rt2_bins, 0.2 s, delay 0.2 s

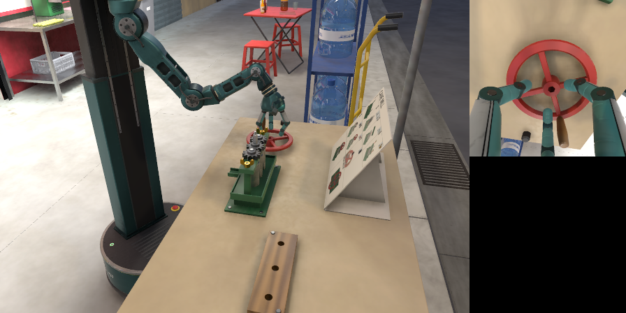R 469 331 65, 0 0 -100, -97 -24 0, 62, tips 0 -39 153, 34 20 153, -34 20 153. Base. Camera 1319 -732 719, -62 61 -49, 72 70 -2

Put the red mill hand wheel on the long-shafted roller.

0 128 128 123 128 128 128 148 128 128 128 128 128 128 128 128 128 128 128 128
